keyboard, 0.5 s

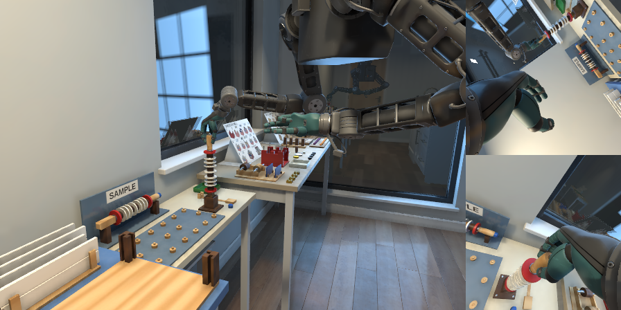R -103 240 1375, 0 100 1, -76 -1 66, 19, tips 13 30 124, 24 63 125, 7 65 125, -10 43 56. L 118 127 917, -94 2 -34, 34 1 -94, 45, tips 15 -17 124, 24 -77 126, 7 -77 125, -10 -40 66. Base. Camera 557, 0 22 98, 100 0 0

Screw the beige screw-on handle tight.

R> z7 thumb -11 -37 14 index 3 18 5 middle 1 23 8 L> x1
